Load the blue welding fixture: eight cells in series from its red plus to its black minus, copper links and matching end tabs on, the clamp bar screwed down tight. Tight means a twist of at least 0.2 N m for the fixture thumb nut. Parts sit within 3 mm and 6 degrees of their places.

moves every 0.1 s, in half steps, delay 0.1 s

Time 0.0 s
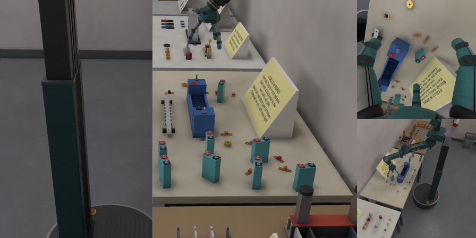C526 R542646756500600500600500505148t500416653i573542653m427542653e513568715

hold
R502504498498502498500t500506500i495497500m505497500
R504512496496508498500t500512500i490494500m510494500
R512526493494518494500i490494500m510494500
R525538489491528488500t500509500i491495500m509495500
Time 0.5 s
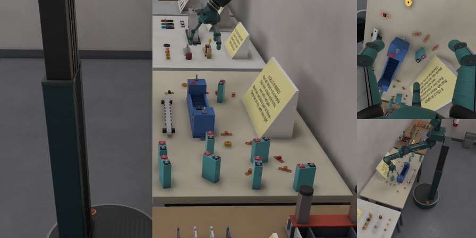C526 R543649755502600497600498499131t500426653i564537653m436537653e513571714

R529540489489530483500t500506500i491495500m509495500e491570490
R522532491493526486500t500505500i491495500m509495500e483596483
R516524491497522488500t500505500i491495500m509495500e485582483
R514522491497520490500t500507500i491495500m509495500
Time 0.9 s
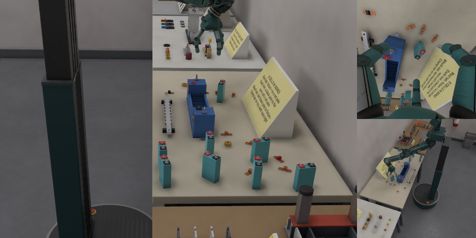C526 R549656753511599490597487480110t500433653i554531653m446531653e511587711

R514522491497520490500t500508500i490495500m510495500
R516524491499522488500t500508500i490495500m509495500
R525538485501536478500t500508500i496498500m504498500
R531552478504552468500t500508500i496498500m504498500
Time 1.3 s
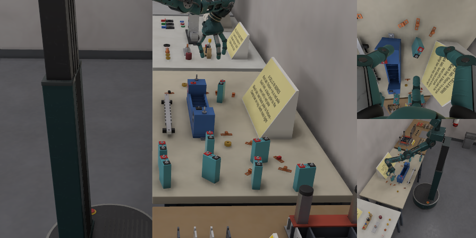C526 R553662750519597486590477462089t500443653i544525653m456525653e508596708

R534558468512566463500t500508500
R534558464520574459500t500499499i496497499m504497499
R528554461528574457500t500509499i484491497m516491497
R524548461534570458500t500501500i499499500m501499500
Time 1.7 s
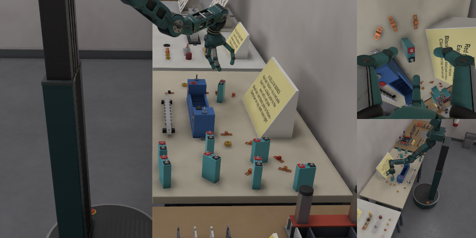C526 R560673743537591483550465421077t500448652i539522652m461522652e497619696

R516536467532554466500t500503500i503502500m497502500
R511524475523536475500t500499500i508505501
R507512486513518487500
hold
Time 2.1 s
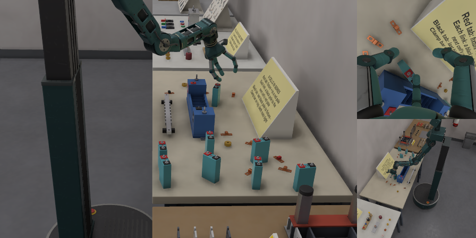C526 R563679738549586486519474405079t500452652i541524652m459524652e487630687

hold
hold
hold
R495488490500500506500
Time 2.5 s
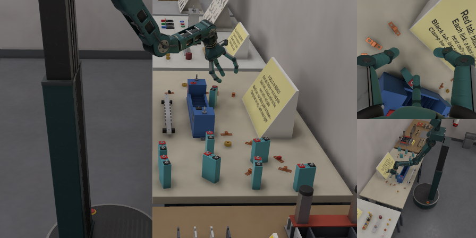C526 R563679738549586486519474405080t500452652i542524652m458524652e487630687

R487478475501502518500
R476476453504504534500
R471482436506504546500
R473502433511502551500
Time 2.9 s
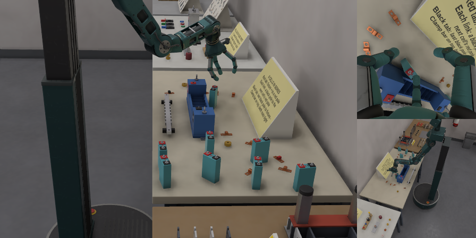C526 R557675728526596489522483404080t500452652i542524652m458524652e491629684

R481522437515500551500
R490534453516500539500
R499528474515500525500
R501518490509500512500
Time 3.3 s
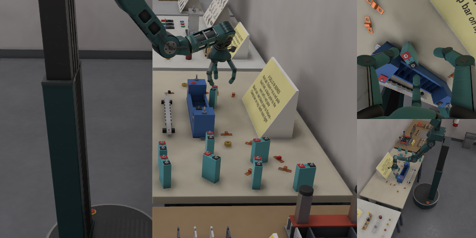C526 R555680720502600499525498403080t500452652i542524652m458524652e497627677

hold
hold
hold
R500520498
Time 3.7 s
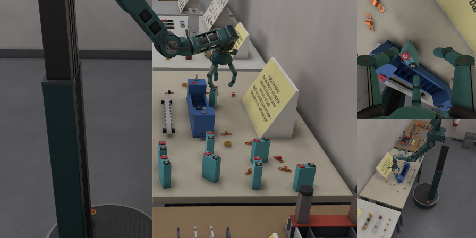C526 R555681720500600501525500403080t500452652i542524652m458524652e498627677

R500538498498500500500
R500542498
R502532500t500503500i498499500m502499500
R500520500500502500500t500508500i493496500m507496500
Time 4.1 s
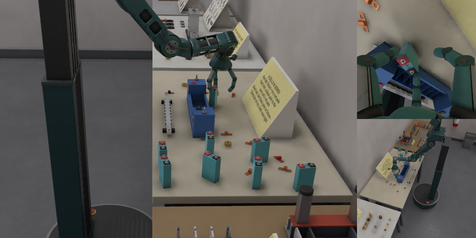C526 R555689719500600500525500403078t500453652i541524652m459524652e498627677

R500508500t500512500i490494500m510494500
R500502500500500500500t500508500i493496500m507496500
Rt500506498i491495498m509495498
Rt500516495i480489493m522487493
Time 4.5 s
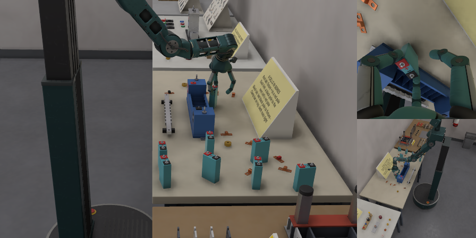C526 R555690719500600500524500403063t500460653i533519652m464521652e498626677

Rt500527490i469482485m535480484
Rt500528490i473484486m535480483
Rt500532488i481489489m538478481
Rt500530490i497498500m535480484
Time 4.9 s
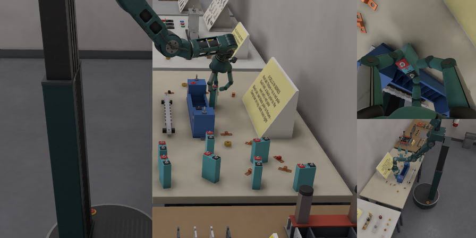C526 R555690719500600500524499403037t500461652i502501638m466520652e498626677

Rt500526492i506503506m531482487
Rt500522494i511507509m527484490
Rt500518495i512507507m523486492
Rt500515496i511506505m519489494
